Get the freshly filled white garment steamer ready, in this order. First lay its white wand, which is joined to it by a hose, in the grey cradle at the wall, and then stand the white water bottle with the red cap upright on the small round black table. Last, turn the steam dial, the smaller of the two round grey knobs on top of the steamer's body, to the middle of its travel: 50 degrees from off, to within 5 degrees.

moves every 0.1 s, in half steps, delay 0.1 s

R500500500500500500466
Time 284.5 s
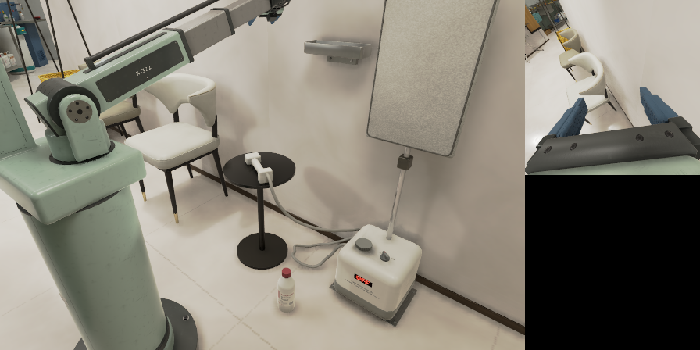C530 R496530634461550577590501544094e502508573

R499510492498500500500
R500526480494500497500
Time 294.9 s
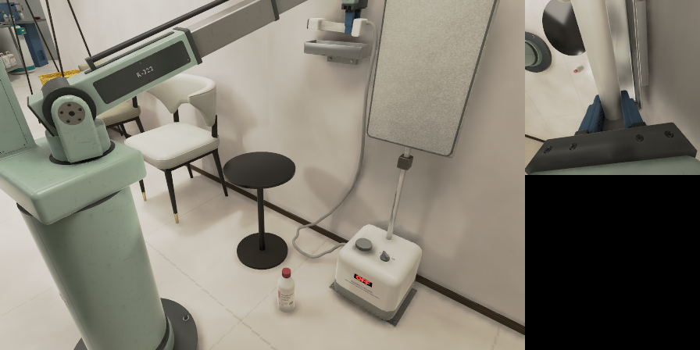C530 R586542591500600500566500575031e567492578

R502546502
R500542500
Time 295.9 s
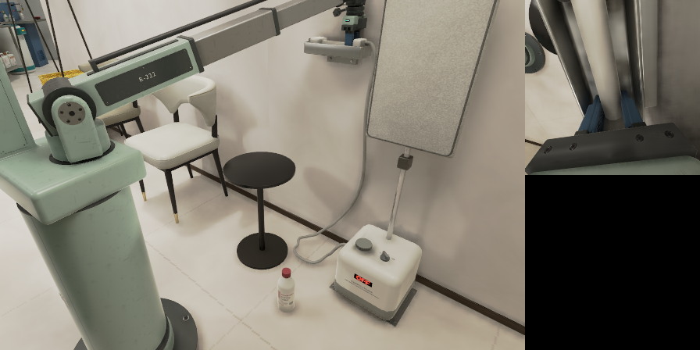C530 R586558591500600499566500575032e566506578

hold
hold
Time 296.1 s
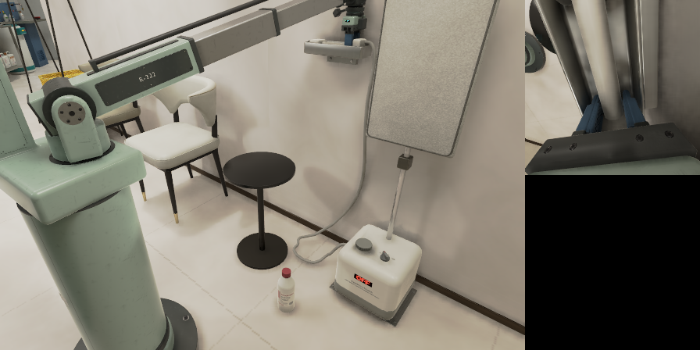C530 R586558591500600500566500575042e566507578

hold
hold
hold
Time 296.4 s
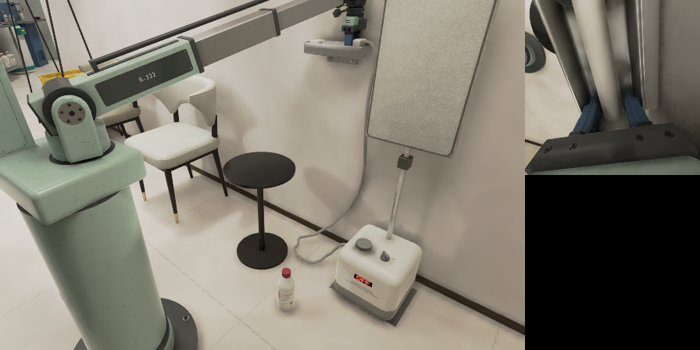C530 R586558591500600500566500575042e566507578

R498480500
R496456502
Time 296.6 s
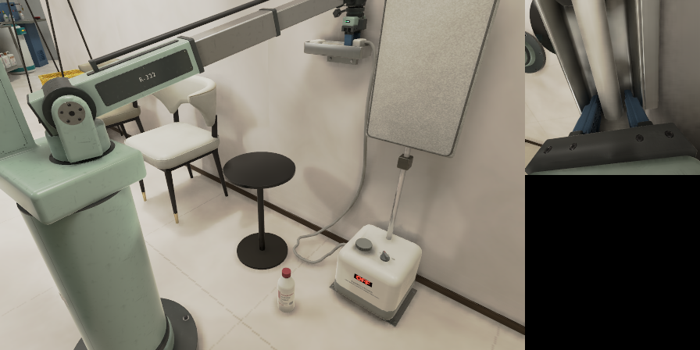C530 R586557591500600500566500575042e566506578

R492430503
R486426498
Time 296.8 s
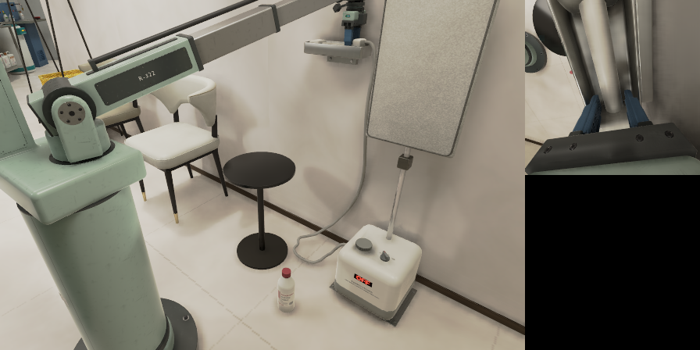C530 R586550592500600500566500575042e566499578

R468438476
R453466452500502500523
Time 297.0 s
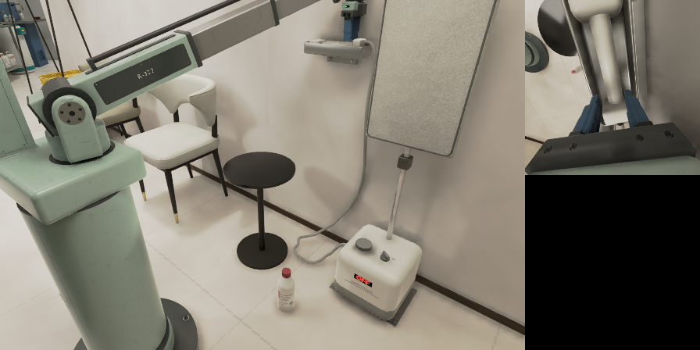C530 R582542589500600500566500575042e563493577

R437490431498504500500
R429502418496508500500
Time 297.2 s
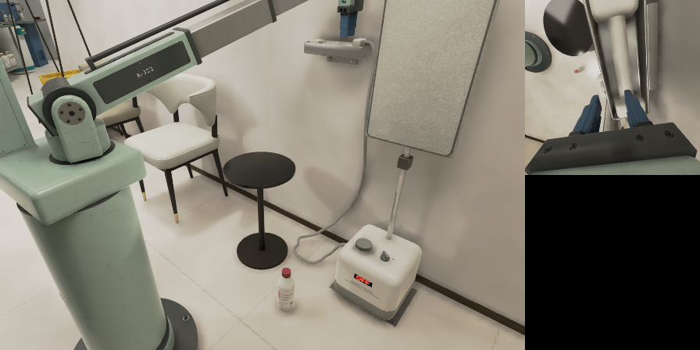C530 R577541583500600499567500574042e557492570

R427520415492514499500
R431536416490518497500
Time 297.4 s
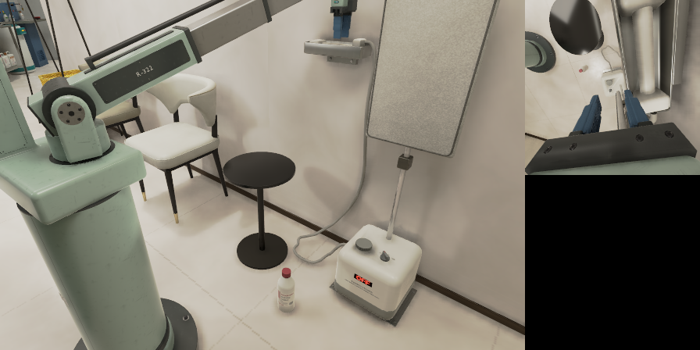C530 R567544572501600496571502570055e549493563

R440560425488518497500
R449580434488520499500
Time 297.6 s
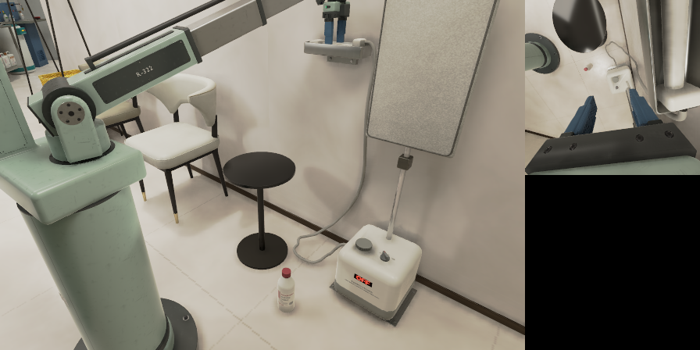C530 R562549565502600493575503566065e541499557

R465596452488520499500
R472604459488518499500
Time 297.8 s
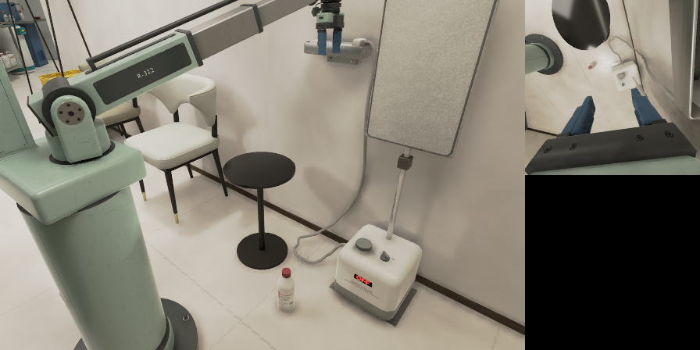C530 R558558560501599489580506560065e537508553

R477610467490518497500
R479610470490518497500
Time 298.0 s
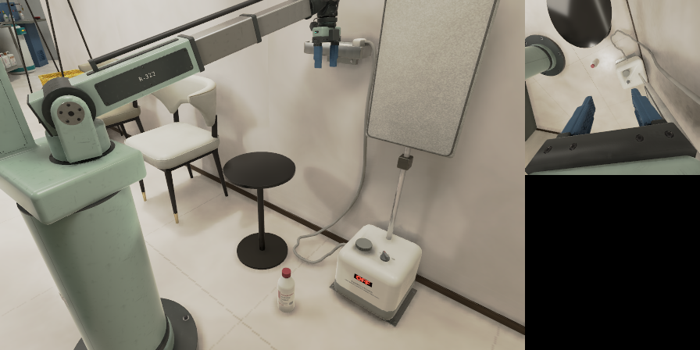C530 R556570556501599485583507555065e534519552

R481608472490516497500
R481610470490516499500
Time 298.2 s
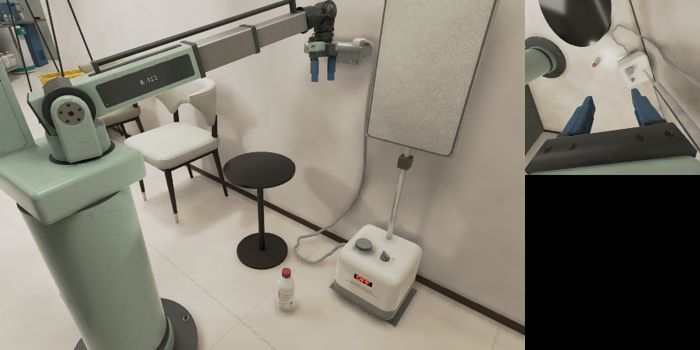C530 R554582554501598481587508549065e532529551

R479610470490518499500
R481608470490518497500
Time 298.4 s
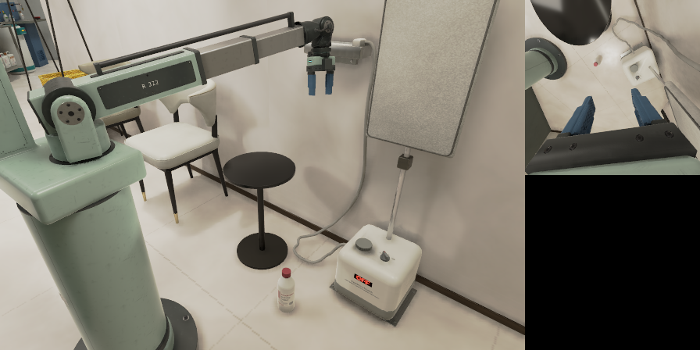C530 R551593550500597478590510543065e531540549

R481610472490516497500
R481608472490516497500
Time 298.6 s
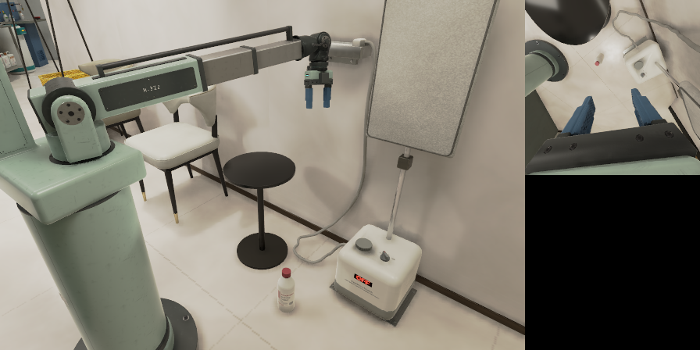C530 R549608546500596473593510536065e529551548

R479608471490518497500
R479606470490518497500
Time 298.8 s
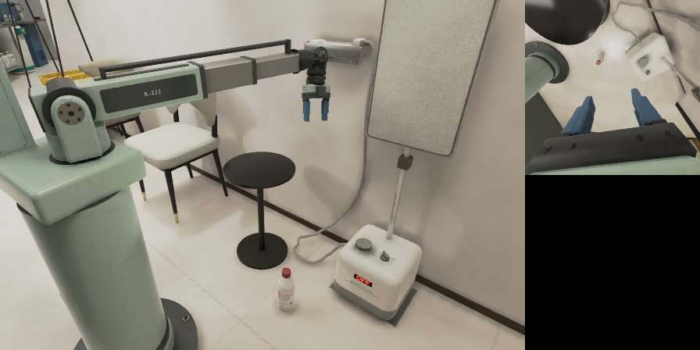C530 R547617544499596471595510531065e527562547

R481606470492516499500
R481608472492516499500
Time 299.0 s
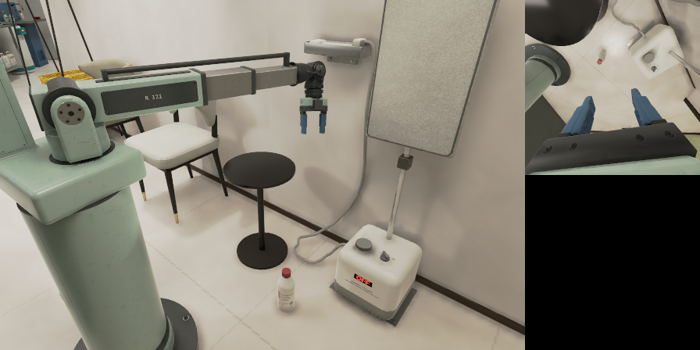C530 R545628541498595468596510525065e526572546

R479610471490516497500
R479608471490518497500
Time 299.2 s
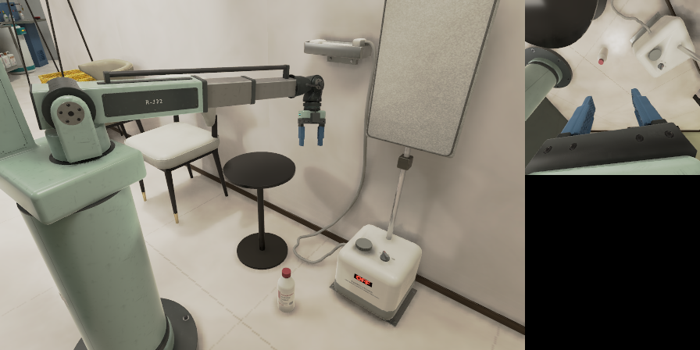C530 R543640538497593464598510519065e524583545

R479608470490518497500
R481610470490518497500
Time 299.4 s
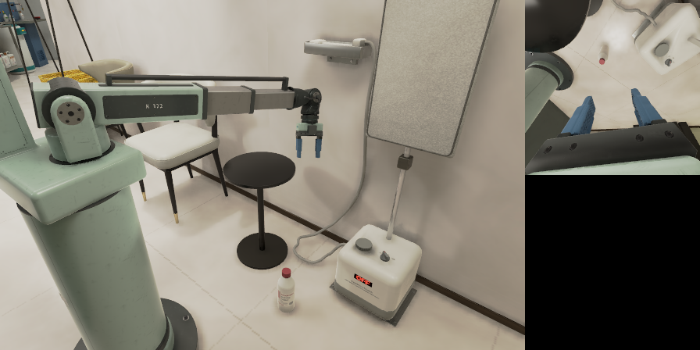C530 R541652534495592461599510511065e523594543

R481606472490516499500
R479608471492516499500
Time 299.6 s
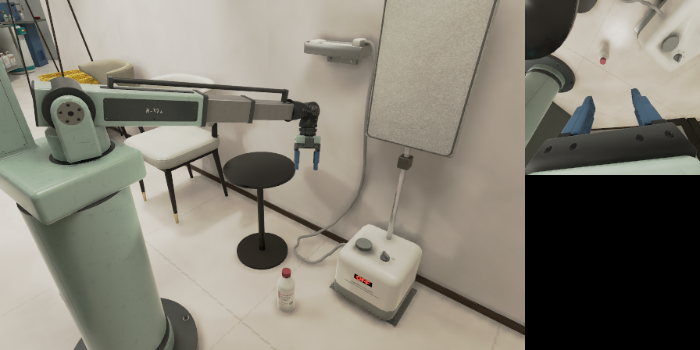C530 R538666531493590458599510504065e522604542

R479610470492516497500
R479608470490518497500
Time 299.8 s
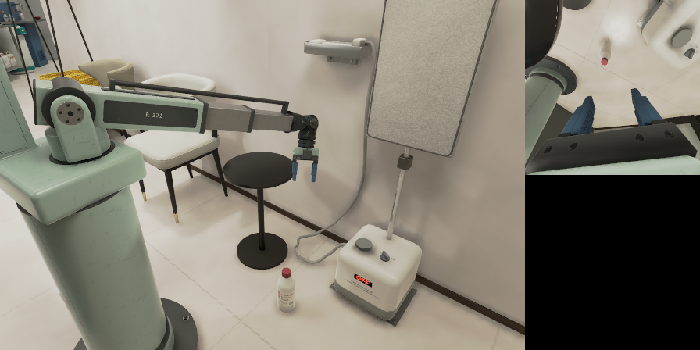C530 R536677527491589455600508497065e521615541

R479606470490518497500
R481606472490516497500
